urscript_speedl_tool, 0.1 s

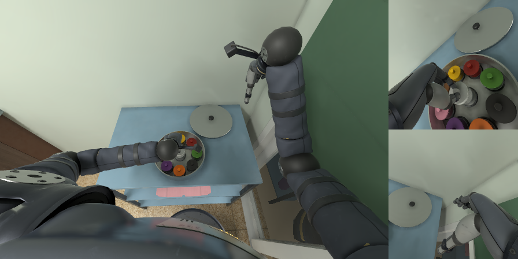R 193 347 418, 0 100 0, 27 0 96, 96, tips 15 -12 123, 21 106 124, 4 106 125, -13 107 122, -28 104 102. L -74 630 326, 0 100 0, 0 0 -100, 1, tips 16 -36 124, 16 -58 125, 6 -45 62, -10 -43 56, -22 -41 51. Base. Camera 720, 0 82 57, 100 0 0

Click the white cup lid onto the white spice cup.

speedl(in_tool([0.000, 0.000, 0.000, 0.00, 0.00, 0.00]), a=5) # right
rq_move(0) # right
set_thumb([0.000, 0.000, 0.000]) # right
set_index([0.000, 0.000, 0.000]) # right
set_middle([0.000, 0.000, 0.000]) # right
set_ring([0.000, 0.000, 0.000]) # right
set_little([0.000, 0.000, 0.000]) # right
speedl(in_tool([0.000, 0.000, 0.000, 0.00, 0.00, 0.00]), a=5) # left
rq_move(255) # left
set_thumb([0.000, 0.000, 0.000]) # left
set_index([0.000, 0.000, 0.000]) # left
set_middle([0.000, 0.000, 0.000]) # left
set_ring([0.000, 0.000, 0.000]) # left
set_little([0.000, 0.000, 0.000]) # left
set_base([0.000, 0.000, 0.00])
